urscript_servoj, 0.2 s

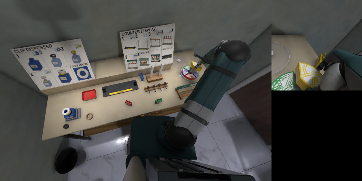R joints 32 52 84 8 16, 651 -338 99, 9 14 -99, 72 -70 -3, 30, tips 15 15 125, 15 76 126, 7 45 63. Torso joints 672. Base. Head 2 62. Camera 5 174 804, 47 2 -88, 4 -100 0
servoj([0.5535, 0.9078, 1.4651, 0.1330, 0.2746])
rq_move(176)
set_thumb([0.015, 0.015, 0.125])
set_index([0.015, 0.076, 0.126])
set_middle([0.007, 0.045, 0.063])
set_torso([0.672])
set_base([0.000, 0.000, 0.0000])
set_head([0.0415, 1.0808])

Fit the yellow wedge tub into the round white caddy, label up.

servoj([0.5597, 0.9430, 1.4559, 0.0856, 0.2797])
rq_move(215)
set_thumb([0.016, 0.027, 0.123])
set_index([0.016, 0.065, 0.124])
set_base([0.000, 0.000, 0.0003])
